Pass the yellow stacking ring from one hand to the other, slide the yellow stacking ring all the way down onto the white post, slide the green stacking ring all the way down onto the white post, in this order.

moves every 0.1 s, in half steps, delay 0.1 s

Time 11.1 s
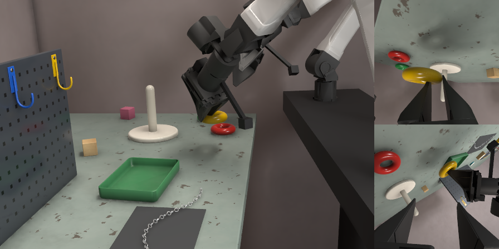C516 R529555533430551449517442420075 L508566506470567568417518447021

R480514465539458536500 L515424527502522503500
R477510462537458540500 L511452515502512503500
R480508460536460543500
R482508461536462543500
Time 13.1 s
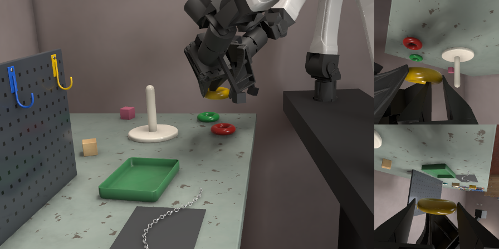C516 R514559510437546437571501430075 L510557509476566571413518455021

hold
hold
R493496498498500501460
R493496498498500501460
R496496495500500500460
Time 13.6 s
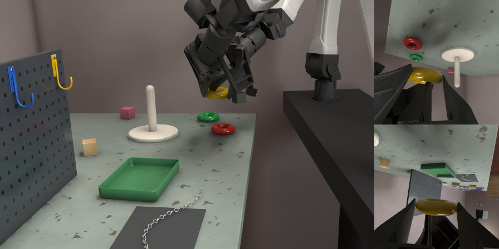C516 R513559510437545437571501430069 L510557509476566571413518454021

R498496497500500500490
R496496498498502501490
R496498495498500501490
hold
R496496498
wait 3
L501488504501502502510
L501488504501502502508
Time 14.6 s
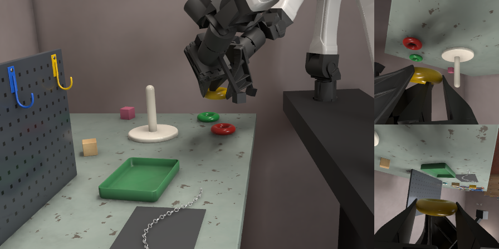C516 R513559510437546437571501430069 L510557509476567571413517455022

hold
L501490504503502500500
hold
hold
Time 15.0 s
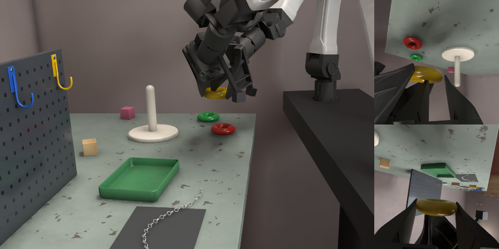C516 R513559510437546437571501430069 L509557509477566571413518455029

L500484503
L495466496
R485490506500504500500 L485458483501500502500
R465480520500510497500 L469458458502498503500
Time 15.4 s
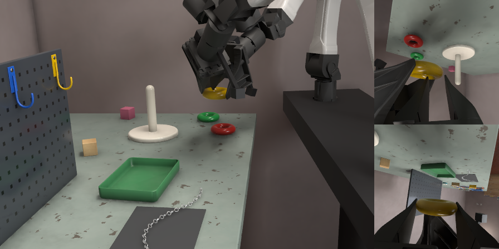C516 R513559510437546437571501429069 L508553508477566571412518455029

R444470541500518497500 L474468437501490504500
R425464563501524494500 L498476422500478510500
R417466573502528493500 L528482417499472513500
R411468575504530492500 L540490413498468514500
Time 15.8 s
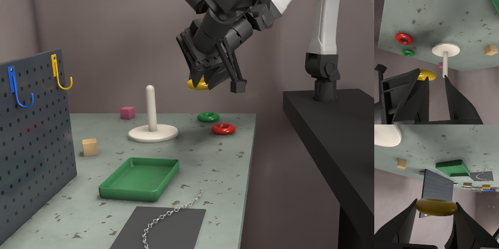C516 R500553521430549448560500420069 L507548494464565568418513444029

R410478574503530490500 L540496413498466514500
R408486575503530490500 L542500409498464514500
R408496577503532490500 L544502408498464511500
R411502575503530490500 L543502414498466511500
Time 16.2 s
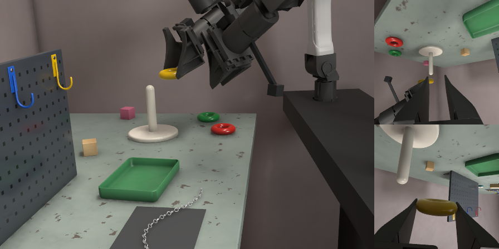C516 R482550535424555464542499409069 L516547477444561556432505427029

R420506566502526493500 L537502426498472511500
R436510555501522494500 L531502440499478508500
R459508535502514496500 L520502460498484504500
R479504518500508497500 L512504479
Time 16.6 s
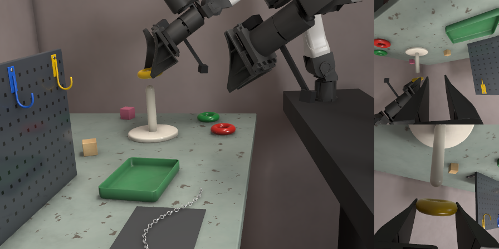C516 R470552545422558476529499404069 L521546466432557547444500417029

hold
hold
R497500502
R500510500
R505526494503500500500
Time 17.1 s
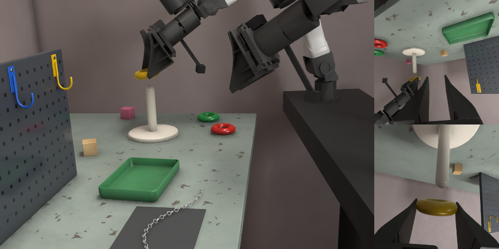C516 R469552545422558476528498404069 L521547465432557546445500417029

R508542494
R508548491
R505546494
R502544496
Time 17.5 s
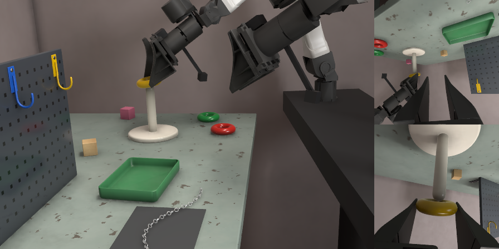C516 R471559544422559477528499404069 L521547465432557546445500417029

R502546499501502502500
R502554499
R503564498
R502574499
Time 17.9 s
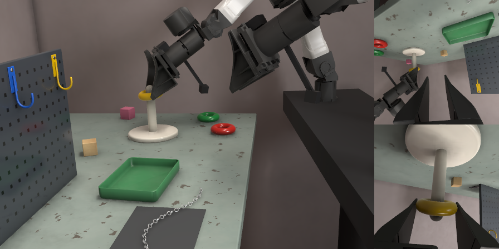C516 R471569544422558478527500404069 L521547465432557546445500417029

R500576500
R497574500
R499564498500500500500
R502550499
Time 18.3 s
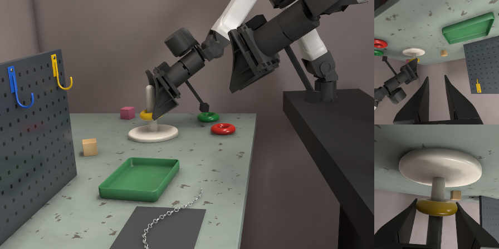C516 R471583544422559478527500404069 L521547465432557546445500417029

R502538496
R501526502
R501518502
hold
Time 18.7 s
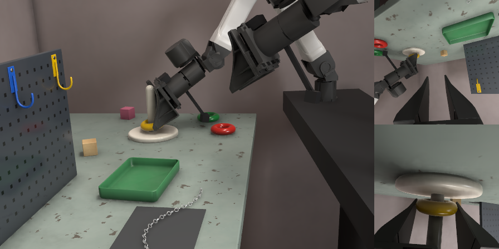C516 R471588544422558478527500404069 L521547465432557546445500417029

hold
hold
R500506500500500500510
hold
hold
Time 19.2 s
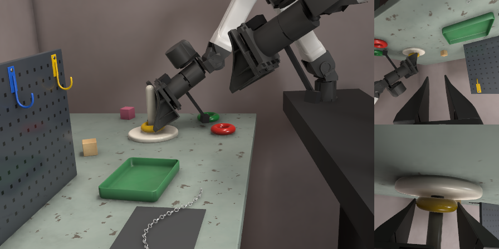C516 R471588544422558478527500404075 L521547465432557546445500417029

hold
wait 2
R508500501
R522490503
R539476506
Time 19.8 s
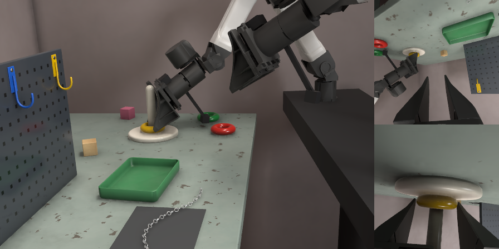C516 R472588544422559478527500404075 L521547465432557546445500417029

R550456510
R561446519500502500500
R577448538500508497500
R587464555501516494500
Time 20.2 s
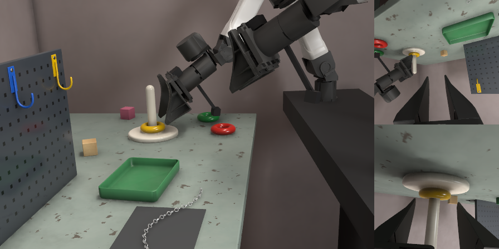C516 R482580547422559479526500404075 L521547465432557546445500417029

R588486569500524490500
R586506576501528487500
R588520579501530487500
R587528578501530487500
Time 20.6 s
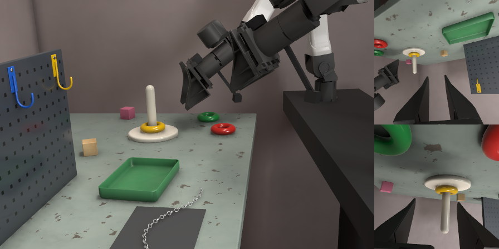C516 R498577561423563492510500401075 L522547465432557546445500417029

R580536575501528487500
R569534566500524490500
R557530550500518493500
R537518530499512496500
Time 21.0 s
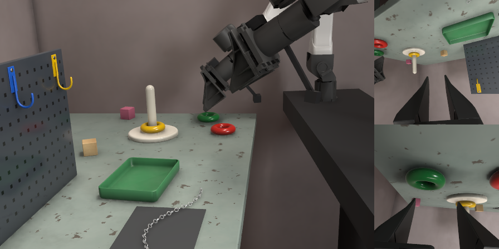C516 R512584575427568505493500400075 L521547465432557546445500417029

R516508515
hold
hold
hold
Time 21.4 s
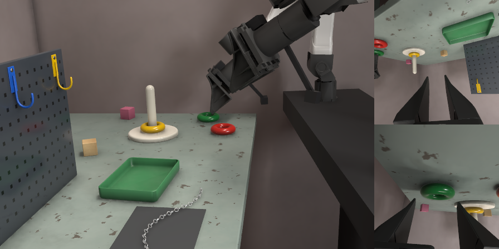C516 R515586578428569508489500401075 L521547465432557546445500417029

R500512497502502499500
R496524495503502498500
R489526498
R483518500502500499500
R477508502501500502500
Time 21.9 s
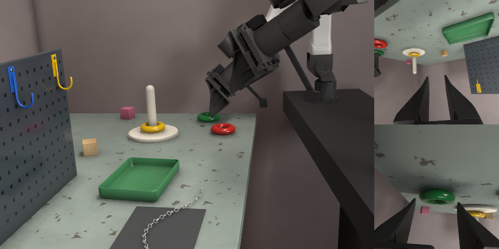C516 R514589577430570509489502401075 L522547465432557546445500417029

R475506503
R478506501
R482506499
R488502501
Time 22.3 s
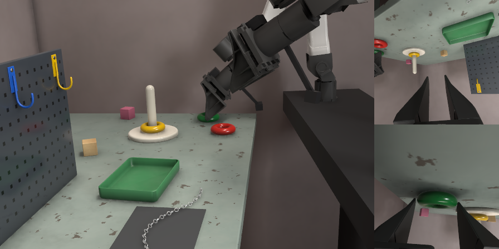C516 R511591577429570509489502401075 L522547465432557546445500417029

hold
hold
R502502499500500500500
R506506498502500499500
R508508497
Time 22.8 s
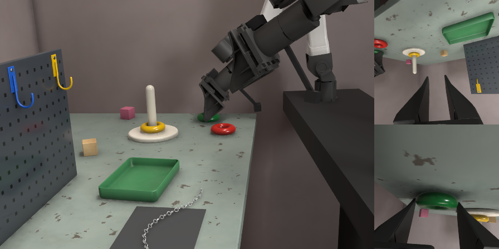C516 R511592577429570509489502401075 L522547465432557546445500417029

hold
hold
hold
R502504499499500498460
R502504499499500498460
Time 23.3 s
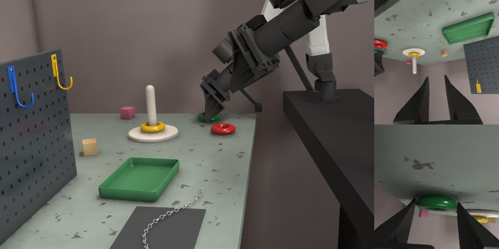C516 R511592577429570509489502401069 L522547465432557546445500417029

R503502498502500499460
R503502498502500499490
R503504500499500498490
R502504499499500498490
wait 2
R503488498
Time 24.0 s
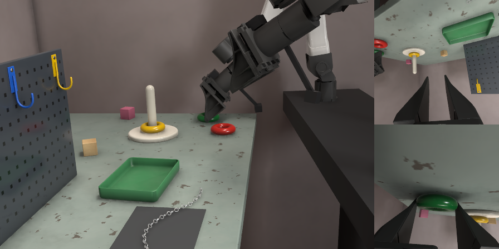C516 R511592577429570510489502401069 L522547465432557546445500417029

R505462496
R502430489498496501500
R495402476499492506500
R487390462500490507500
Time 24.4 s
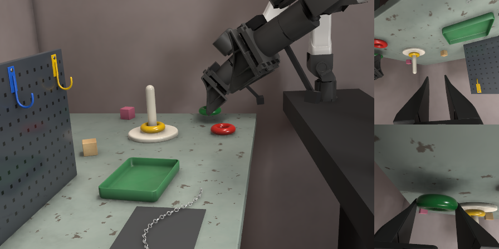C516 R512581575429570508491502400069 L522547465432557546445500417029

R484392452499488506500
R473404446499486506500
R457414442501484504500
R438426439502484506500
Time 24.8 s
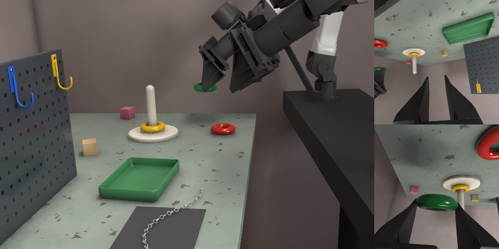C516 R507563565427568500501502400069 L521547465432557546445500417029

R421436439500486507500
R410454442499486506500
R401470443499486506500
R399484447501488504500
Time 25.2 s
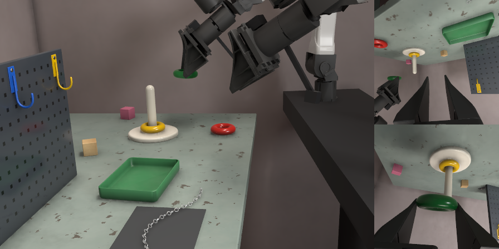C516 R490553553424565493511502401069 L522547465432557546445500417029

R396490450501488504500
R406494457501490504500
R429496468500492503500
R457500479498494501500
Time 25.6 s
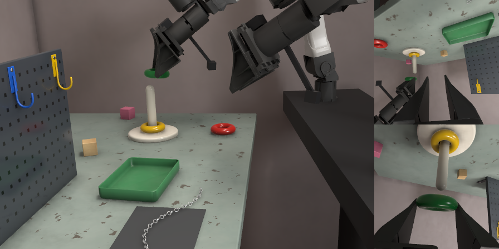C516 R473551545423563488517502401069 L522547465432557546445500417029

hold
hold
hold
R498518494
R498538494500496500500
